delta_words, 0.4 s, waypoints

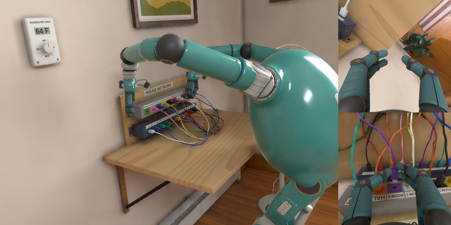R 99 375 1627, -15 99 -4, -55 -12 -83, 8, tips 0 -14 145, 12 9 147, -12 14 147. L -196 320 1184, -12 99 2, 10 3 -99, 30, tips 0 24 146, 12 -23 147, -12 -23 146. Base. Camera 553, -2 27 96, 100 9 0

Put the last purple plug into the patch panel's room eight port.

R left 6 down 1 away 4 tipaway 0 close 8t500511495i500491496m500490496 L right 0 open 1t500501500i500500500m500500500 B500500500
